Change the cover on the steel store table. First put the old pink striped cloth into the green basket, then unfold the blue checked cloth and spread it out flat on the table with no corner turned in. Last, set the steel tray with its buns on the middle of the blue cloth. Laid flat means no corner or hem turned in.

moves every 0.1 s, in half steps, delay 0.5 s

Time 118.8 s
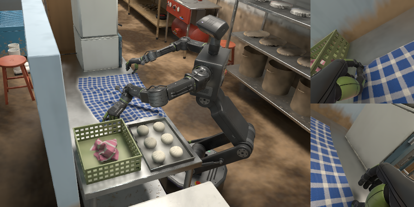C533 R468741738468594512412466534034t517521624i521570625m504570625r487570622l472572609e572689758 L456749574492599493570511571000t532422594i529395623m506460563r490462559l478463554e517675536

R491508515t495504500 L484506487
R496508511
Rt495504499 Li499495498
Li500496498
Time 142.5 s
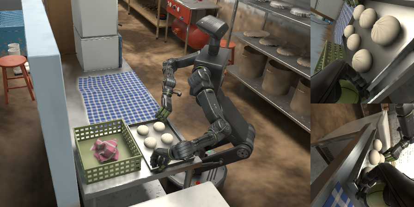C533 R523742585446581477539500408000t515542624i521556625m504556625r487551621l472553609e542707693 L523744488468594487539500408000t515463624i521449626m504448625r487450622l472450610e597708521

R502454509 L500452508
R498446520 L496446520
R489448536 L488446538
R478462559e490460549 L476458558
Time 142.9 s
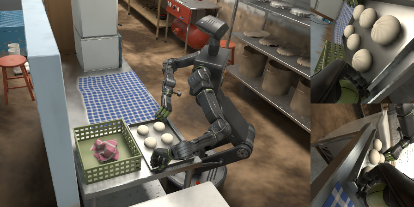C533 R523742585446581477539500408000t516543624i523555625m503554624r487551621l472553609e541707693 L523744488468594487539500408000t516462624i522450625m505449625r487450622l473451610e597707521

R468482577e494456570 L464478578
R462496590e505470578 L458492589
R459498594 L457496593
R459498592500502500500 L457496593502502500500
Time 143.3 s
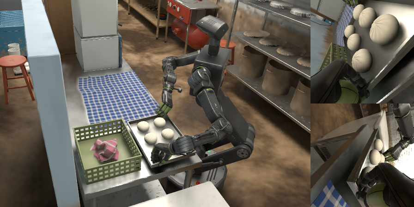C533 R523734587446581477539500408000t516543624i520555625m504554624r487551621l472553609e540703695 L523736489468594487539500408000t516462624i521450626m505449625r487451622l473451610e598705520

R462500590 L459496592e485514501
R461498592 L459496594
R461498592 L457494593
R460498590502502500500e532510553 L457494593
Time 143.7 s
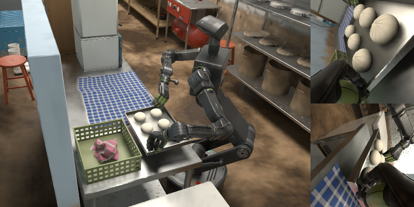C533 R516729605446581477539500408000t516543624i520555625m504554624r487551621l472553609e541695715 L515731507469594486539499408000t516462624i521450625m505449626r487451622l473451610e599707522

R459500592 L459496594
R462500590 L459496592e460498488
R462498590 L459494594502502502500e452494486
R462498590 L459494594e444486485
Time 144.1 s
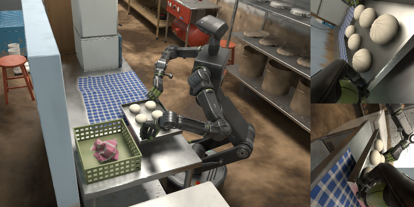C533 R509729623446581477538500408000t516543624i520555625m504554624r487551621l472553609e546694727 L508731525469594487538500407000t516462624i521450625m505449626r487452622l473451610e597709522

R462498590 L459496594e438476484
R462500590 L459496594e427470485
R458500589500502500500t501527486m501495498 L457494593e421464486
R453500584 L452494588502502500500e408446490
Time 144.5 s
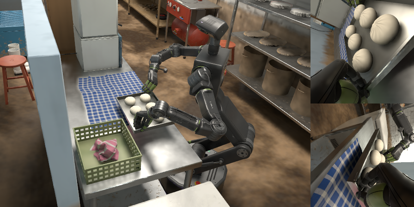C533 R500729643445581478537500407000t516543624i520555625m504554624r487551621l472553609e553696739 L498731545469594487538499408000t516462624i521450625m505449626r487451622l473451610e589707519

R446500577502502500500 L441494580e400416492
R438500567 L433496572e393402503
R429500559 L424498564e393412517
R426500553500502498500 L419498559502502502500
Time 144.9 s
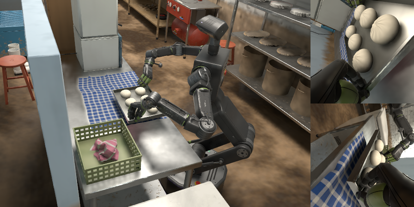C533 R492729663445581478537500407000t516543624i520555625m504554624r487551621l472553609e560697747 L489731565468594487537500407000t516462624i521450625m505449625r487452622l473451610e575702516

R425500550 L417496557
R430502545502502500500 L424498552500502502500
R437506538 L434502546
R447510532 L441506539502502502500
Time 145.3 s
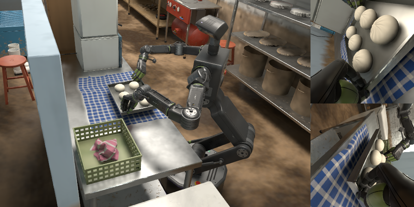C533 R478729682445581479536500407000t516543624i520555625m504554624r487551621l472553609e559696746 L474731584469594487536499407000t516462624i521450625m505449625r487452622l473451610e547681516

R468526518 L462520527
R489542504 L484538511
R501542494 L497536504
R504528493 L502522500
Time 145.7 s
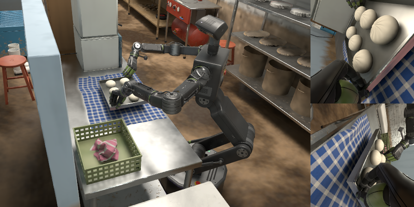C533 R463730693445581479535499406000t516543624i520555625m504554624r487551621l472553609e552694738 L459733594469594487535499406000t516462624i521450625m505449625r487452622l473451610e532672524

R505514493500500500500 L502510500
R505508493 L502504500
R505504493
Lt502470486i499515493m500509495r501502499
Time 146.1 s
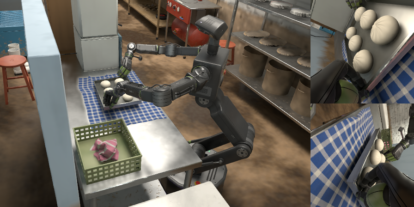C533 R455736699445581480534500406000t516543624i520555625m504554624r487551621l472553609e545692727 L450739600468594488534500406000t516462624i521450625m505449625r487452621l473451610e522670531

hold
hold
R504502493t500516493i500490496m500498499 L502496500t501483493i500509496m500505497r500501500
Rt500501500i500499500m500499500 Lt500498500i501501500m500501500
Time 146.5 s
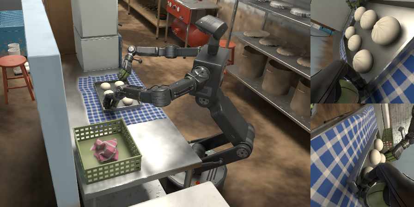C533 R455741699444581480534500406000t516543624i520555625m504554624r487551621l472553609e544694725 L450743600468594488534500406000t516462624i521450625m505450625r487452621l473451610e521671532

Rt500498500i500502500m500502500r500502500l500502500 L500496500t500502500i501498500m500498500r500498500l500498500
Rt500497500i499504500m500504500r500505500l500505500 Lt500503500i500494501m500495500r500496500l500496500
Rt500490499i500510500m500510500r500509500l500513500 Lt500507499i500486501m500490500r499484502l500490500
Rt500486499i500510500m500513501r500513500l500510500 Lt500512499i500480500m500488500r500487500l499481501
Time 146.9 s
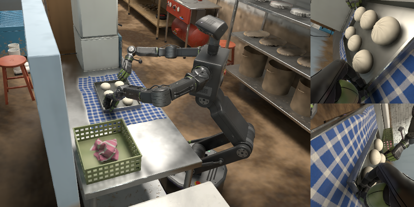C533 R455741699444581480534500406000t515543624i520555625m504554624r487551621l472553609e544694725 L450744600467594488534500406000t515463624i519450625m504450625r488452621l473451610e521671532

Rt500488500i501507500m500508501r500511500 Lt500509499i501486499m500488500r500486500l500487500
Rt500494501r500508500l500506500 Lt500503500i501494499l501494499
Lt500498500l500496499
Ll500496500
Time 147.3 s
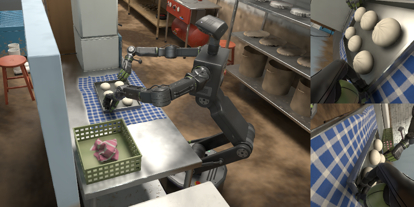C533 R455741698445581480534500406006t515538624i520559625m504558624r487555621l472558609e544694724 L450744601468594489534500406007t515468624i520446627m504445625r487447622l473447609e521671532

hold
Ll500499500
L504500501
hold
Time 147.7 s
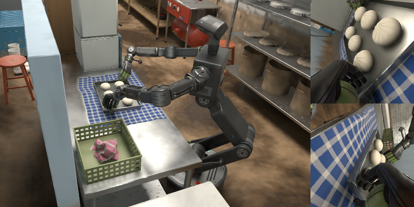C533 R455741698445581480534500406025t515526624i521566625m504567625r487567621l472567609e544694724 L450744600468594488534500406027t515475624i521433626m504434625r487433622l473435609e521671532

hold
R504498501
R504486501 L502486500
R506462501 L502460500
R507440504 L504438501
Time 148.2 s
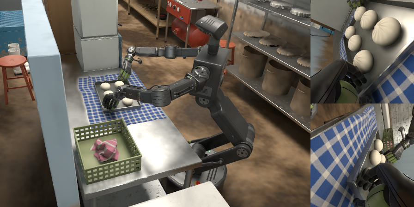C533 R455741698445581480534500406025t515526625i521566625m504566625r487567621l472569609e544694724 L450744600468594488534500406025t515473624i521433626m504433625r487433622l472431609e521671532

R507430504e506468522 L504426501
R513430507500504500500 L508428500500496500500
R528438512500512500500 L517434497500490500500
R544446517500520500500 L526442493500486500500
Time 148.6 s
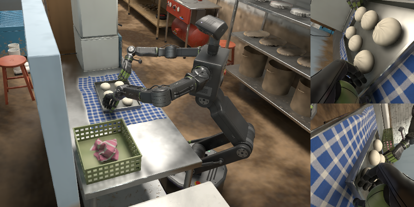C533 R455738698445581480534500406025t515526625i521566625m504566625r487567621l472569609e544693726 L450741600468594488534500406025t515473624i521433626m504433625r487433622l472431609e522671531

R553444521500524500500 L532438492500482500500
R563434523500530500500e567480581 L539430489500478498500
R571430524500534502500e576470580 L542424486500476498500
R571432524500534500500 L544424484500476500500
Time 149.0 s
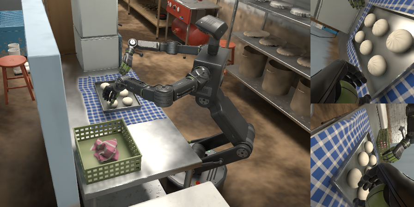C533 R458724699444581483530500405025t515526625i521566625m504566625r487567621l472569609e549689735 L451726600468594487537500407025t515473624i521433626m504433625r487433622l472431609e525669529

R561440520498528500500 L537434487498478500500
R542456515498520500500 L526454493498484500500
R523476509500512500500 L515474499500492498500
R509490504
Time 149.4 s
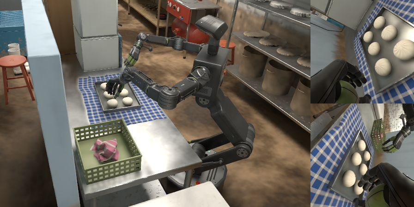C533 R471711705441581496508501400025t515526625i521566625m504566625r487567621l472569609e564685753 L459711597471594483552500414025t515473624i521433626m504433625r487433622l472431609e531669525

L502496500
hold
hold
hold
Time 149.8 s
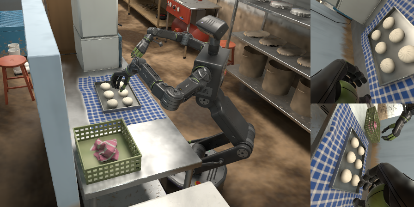C533 R480701709441581505492500400025t515526625i521566625m504566625r487567621l472569609e573681760 L465701595473594479561500421025t515473624i521433626m504433625r487433622l472431609e533669524

hold
R504498499 L504498499
R506498499
hold
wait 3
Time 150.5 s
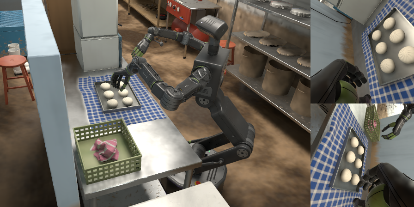C533 R481701709441581506491501400025t515526625i521566625m504566625r487567621l472569609e574680761 L465701595473594479562500421025t515473624i521433626m504433625r487433622l472431609e533668524

hold
hold
hold
hold
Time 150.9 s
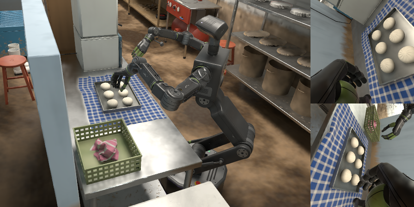C533 R481701708441581506491501400025t515526625i521566625m504566625r487567621l472569609e574680761 L465701594473594479562500421025t515473624i521433626m504433625r487433622l472431609e533669523

hold
hold
hold
hold
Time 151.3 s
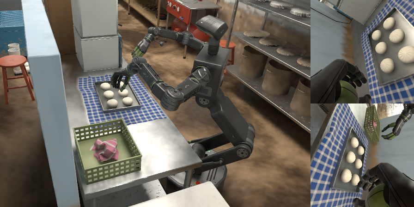C533 R481701708441581506491501400025t515526625i521566625m504566625r487567621l472569609e574680761 L465701594473594479562500421025t515473624i521433626m504433625r487433622l472431609e533669523

hold
hold
hold
hold
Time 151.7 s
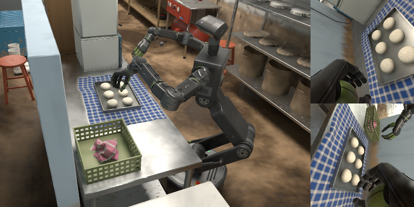C533 R481701708441581506491501400025t515526625i521566625m504566625r487567621l472569609e574680761 L465701594473594479562500421025t515473624i521433626m504433625r487433622l472431609e533669523

done
